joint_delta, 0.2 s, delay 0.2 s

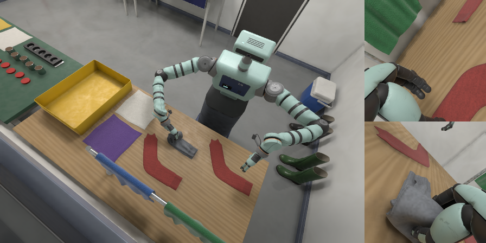R joints 55 64 -45 91 126 -57 -36, 558 -195 830, 8 23 -97, 32 91 24, 8, tips 14 31 103, 17 52 105, 4 52 104. L joints 86 81 -67 111 92 -68 61, 565 245 952, 0 0 -100, -97 26 0, 40, tips 13 -13 104, 18 -66 106, 3 -66 106. Torso joints 175. Base. Camera 1013 -14 1832, -50 -16 -85, -46 88 10

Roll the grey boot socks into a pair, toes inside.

R637491392497430382674492t500507499i500494498m500497499 L500500500500500501500500t500501500i500501500m500500500 B500500500
